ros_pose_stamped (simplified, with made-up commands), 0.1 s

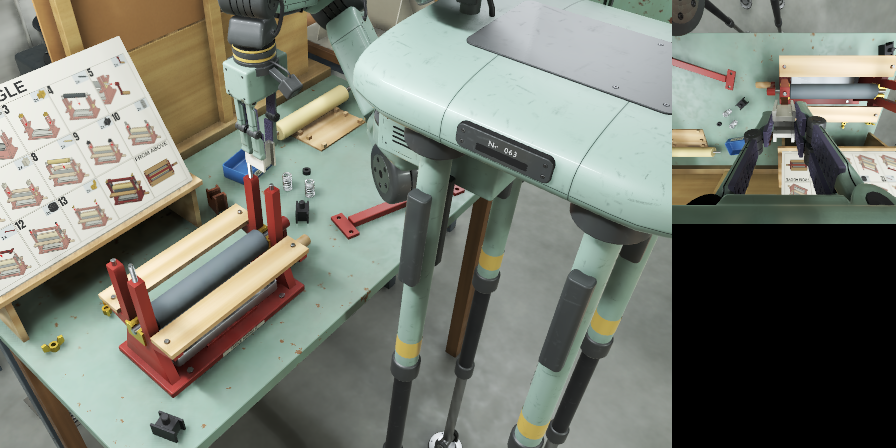R 397 179 329, 1 0 -100, 0 100 0, 26. Base. Camera -256 751 928, 48 -56 -67, -76 -65 0
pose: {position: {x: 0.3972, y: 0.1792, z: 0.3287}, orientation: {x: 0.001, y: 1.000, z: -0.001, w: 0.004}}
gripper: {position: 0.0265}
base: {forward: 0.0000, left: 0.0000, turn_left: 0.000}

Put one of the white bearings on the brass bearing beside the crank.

pose: {position: {x: 0.3980, y: 0.1794, z: 0.3277}, orientation: {x: 0.001, y: 1.000, z: 0.000, w: 0.004}}
gripper: {position: 0.0000}
base: {forward: -0.0001, left: -0.0001, turn_left: 0.000}
